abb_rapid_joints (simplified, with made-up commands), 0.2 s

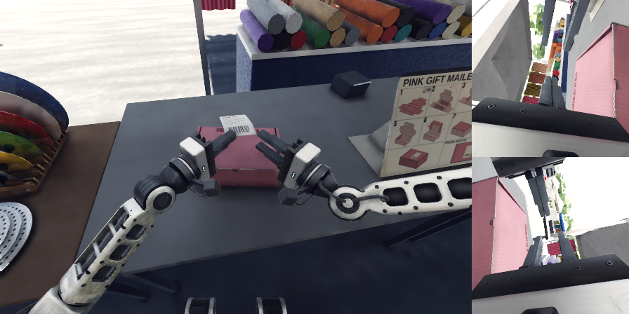R joints 76 53 -123 125 -64 -50 38, 429 -63 200, 74 68 2, -2 0 100, 30. L joints 0 20 -28 120 37 -19 -109, 448 14 197, 74 -67 2, 3 1 -100, 0. Torso joints 427. Base. Head 0 50. Camera 117 0 516, 64 0 -77, 0 -100 0
T_ROB_R: MoveAbsJ [76.3,52.5,-122.7,125.2,-64.4,-49.8,38.4], v10, fine, tool0;
T_ROB_R: g_MoveTo 30.3;
T_ROB_L: MoveAbsJ [-0.2,19.7,-28.5,120.0,37.4,-19.2,-109.4], v10, fine, tool0;
T_ROB_L: g_MoveTo 0.2;
Set_torso [427.3];
Set_base [0.0,0.0,0.0];
Set_head [0.1,50.1];

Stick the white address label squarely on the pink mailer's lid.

T_ROB_R: MoveAbsJ [75.7,48.1,-120.8,121.9,-61.0,-50.3,37.4], v150, fine, tool0;
T_ROB_R: g_MoveTo 24.3;
Set_base [0.2,-0.1,0.0];
